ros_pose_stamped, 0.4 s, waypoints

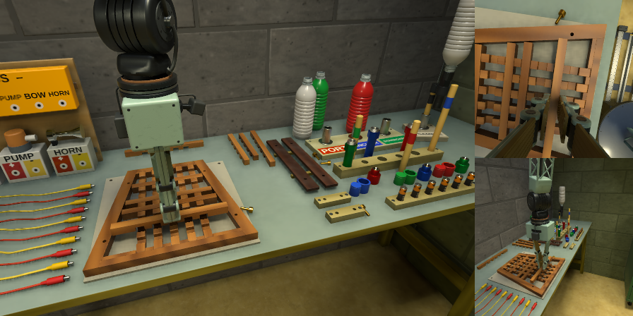R 614 -340 62, 0 0 -100, -100 0 0, 15. Base. Camera 152 -356 429, 84 -23 -50, -27 -96 -2
pose: {position: {x: 0.6137, y: -0.3400, z: 0.0619}, orientation: {x: -0.707, y: 0.707, z: 0.001, w: 0.000}}
gripper: {position: 0.0147}
base: {forward: 0.0000, left: 0.0000, turn_left: 0.000}

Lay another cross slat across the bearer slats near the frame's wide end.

pose: {position: {x: 0.6140, y: -0.3399, z: 0.0482}, orientation: {x: -0.707, y: 0.707, z: -0.002, w: 0.003}}
gripper: {position: 0.0000}
